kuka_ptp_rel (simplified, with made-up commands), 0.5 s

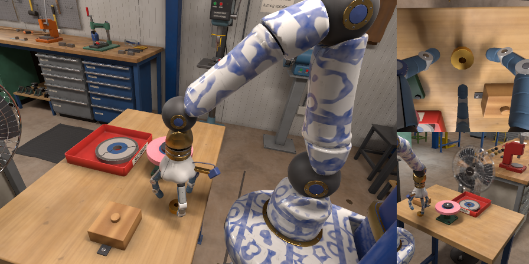R joints -4 6 16 129 -2 45 -47, 364 112 51, 0 0 -100, 36 93 0, 75, tips 0 -46 146, 40 23 146, -40 23 146. Torso joints 495. Base. Camera 192 469 503, 29 -80 -52, -92 -38 8

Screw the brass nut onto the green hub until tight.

PTP_REL {A1 -0.52, A2 3.86, A3 -0.38, A4 2.04, A5 -1.91, A6 -5.74, A7 1.65}
GRIP(33.2)
SET_thumb({thumb_x 0.0, thumb_y 18.1, thumb_z 0.1})
SET_index({index_x -14.8, index_y -8.6, index_z 0.1})
SET_middle({middle_x 14.8, middle_y -8.8, middle_z 0.1})
